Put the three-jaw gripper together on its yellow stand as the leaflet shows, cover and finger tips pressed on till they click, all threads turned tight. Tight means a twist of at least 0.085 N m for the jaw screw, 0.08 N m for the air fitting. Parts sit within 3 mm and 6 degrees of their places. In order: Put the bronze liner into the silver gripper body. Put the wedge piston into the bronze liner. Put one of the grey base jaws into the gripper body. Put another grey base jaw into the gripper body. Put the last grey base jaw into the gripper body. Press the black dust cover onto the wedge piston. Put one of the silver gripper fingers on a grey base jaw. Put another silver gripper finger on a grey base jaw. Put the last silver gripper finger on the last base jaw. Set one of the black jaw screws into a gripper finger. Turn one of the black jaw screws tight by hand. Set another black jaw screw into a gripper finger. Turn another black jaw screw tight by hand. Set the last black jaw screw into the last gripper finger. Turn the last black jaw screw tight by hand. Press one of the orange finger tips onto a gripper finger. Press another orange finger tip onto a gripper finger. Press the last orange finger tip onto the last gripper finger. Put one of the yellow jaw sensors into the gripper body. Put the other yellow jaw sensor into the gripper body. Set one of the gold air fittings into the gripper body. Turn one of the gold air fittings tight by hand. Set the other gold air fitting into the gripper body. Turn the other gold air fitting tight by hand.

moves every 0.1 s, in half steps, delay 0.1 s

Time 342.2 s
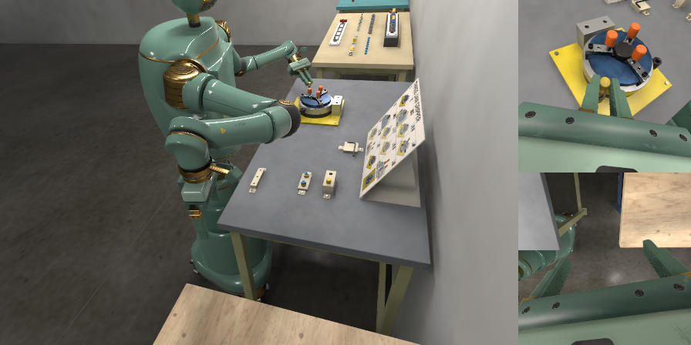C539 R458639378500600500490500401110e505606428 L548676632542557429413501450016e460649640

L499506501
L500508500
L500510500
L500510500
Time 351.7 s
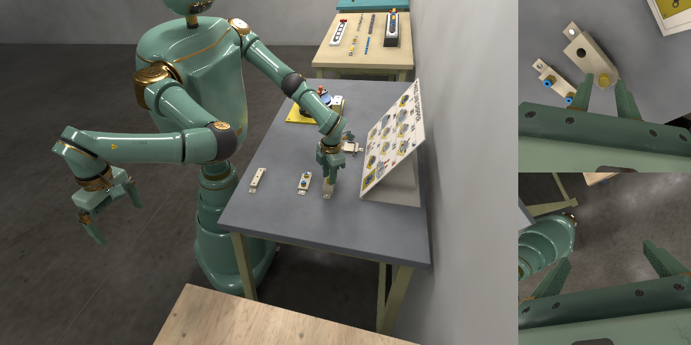C539 R404639378500600500455500410110e466606409 L544691462499600500533500406034e521632531

hold
hold
L500500500500500500466
hold
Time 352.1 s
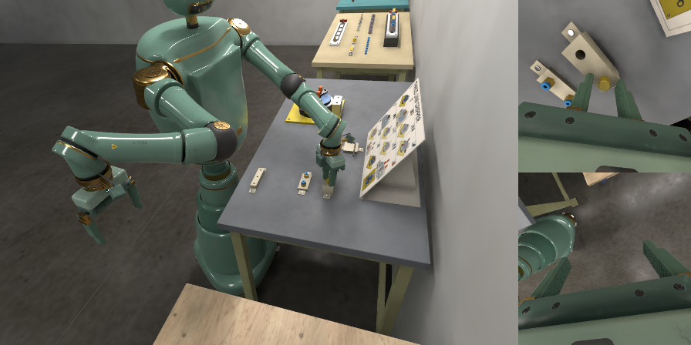C539 R404639378500600500455500410110e466606409 L544692462500600500533500406034e520632531

hold
hold
L499498501
hold
hold
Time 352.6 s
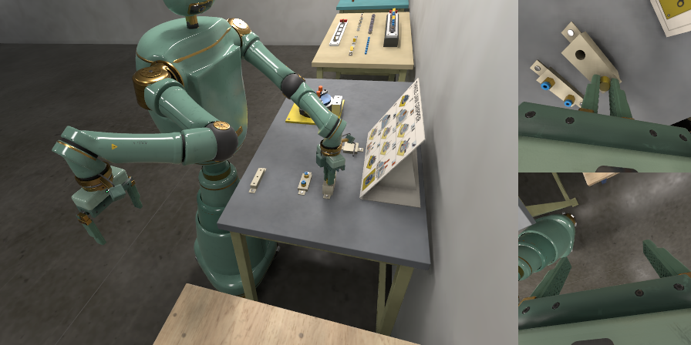C539 R404639378500600500455500410110e466606409 L544692462500600500533500406016e520632531

L500482500
L500462500
L500450500
L500444500
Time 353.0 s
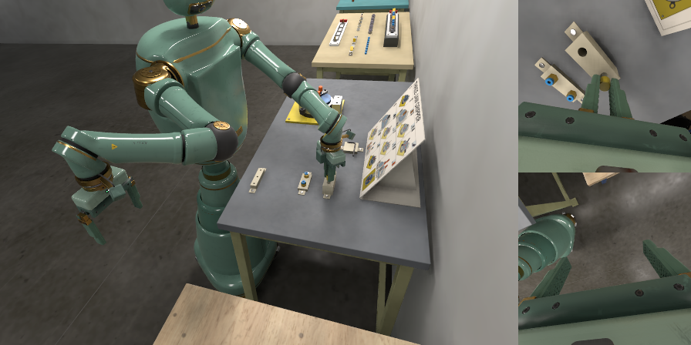C539 R404639378500600500455500410110e466606409 L544685462500600500533500406016e522631531

L500440500
L499442504
L499444521500498500500
L499452543500496500500
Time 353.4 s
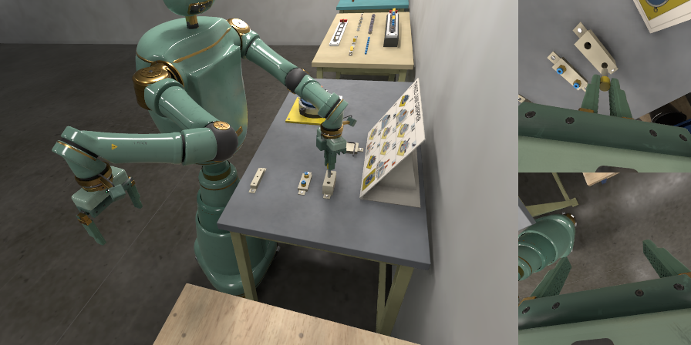C539 R404639378500600500455500410110e466606409 L544674463500600500533500406016e525628532

L496464572501492501500
L494476598501492501500e551504596
L492484615501504501500e556488617
L490488624503514503500e548480623
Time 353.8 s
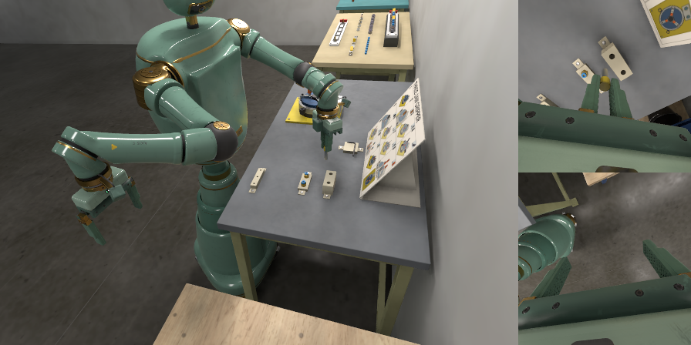C539 R404639378500600500455500410110e466606409 L543666483502600498536498407016e536628554

L488492628504512504500e536474626
L491496628
L491498628502496504500
L490500626502490504500
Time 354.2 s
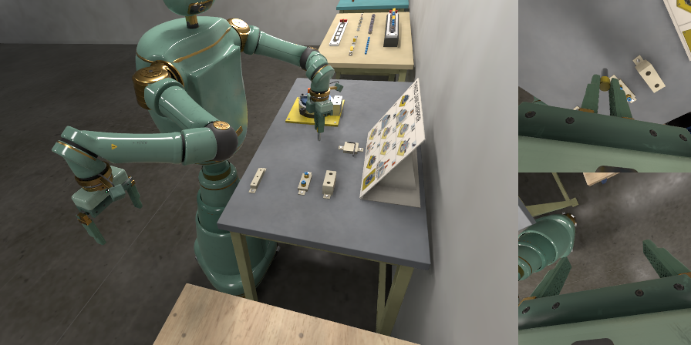C539 R404639378500600500455500410110e466606409 L541665507501600499531499405016e541624575

L490502626501484501500e480490623
L491504628501478501500e467488625
L491506628501472501500e456478628
L493510626501470501500
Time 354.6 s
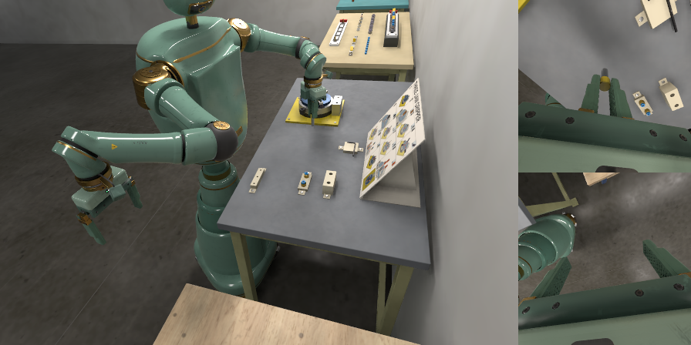C539 R404639378500600500455500410110e466606409 L539665538500600499547499412016e533621611

L491512625501476501500
L490512626501484501500
L491514625501490501500
L491518622501492501500
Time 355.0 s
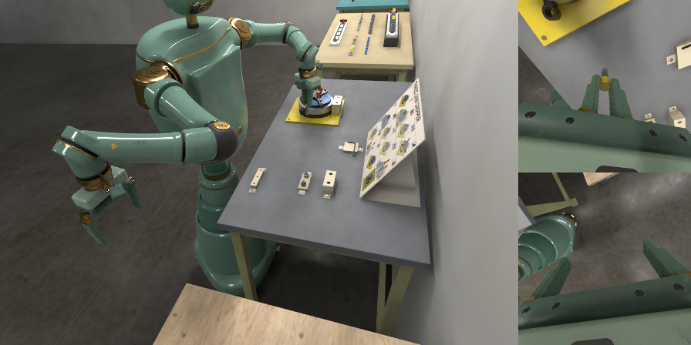C539 R404639378500600500455500410110e466606409 L536668566500600499558499419016e517607636

L492520612501492501500
L494520598500494500500
L496520578500494500500
L495518558
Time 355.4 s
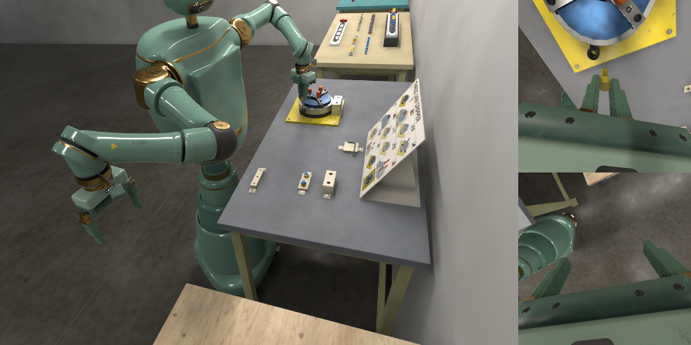C539 R404639378500600500455500410110e466606409 L535673586500600499562500421016e505591645

L497512533501498499500
hold
hold
hold
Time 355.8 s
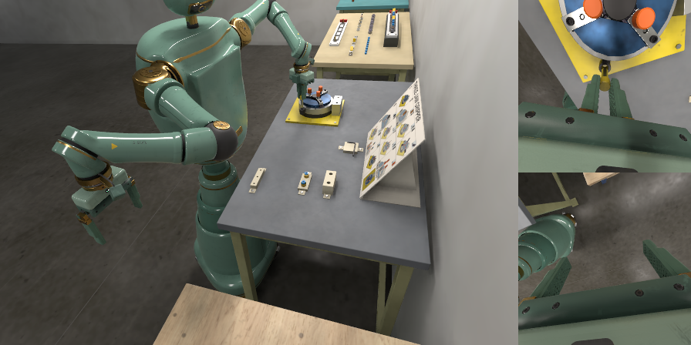C539 R404639378500600500455500410110e466606409 L534675592500600500563500422016e501585646

hold
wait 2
L501500499
hold
hold
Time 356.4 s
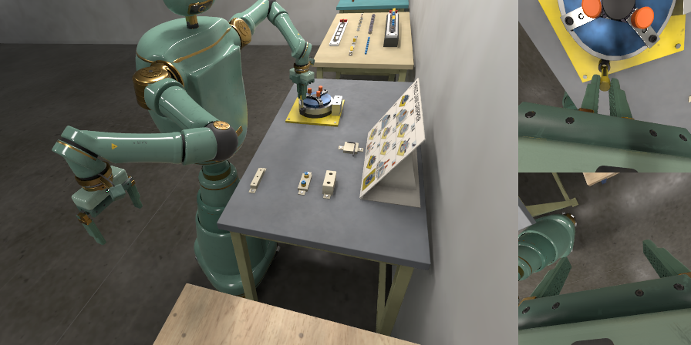C539 R404639378500600500455500410110e466606409 L535675591500600500563500422016e502586646

hold
L497500500
L497506500499500501500
L499510501
L499508501
L499504501
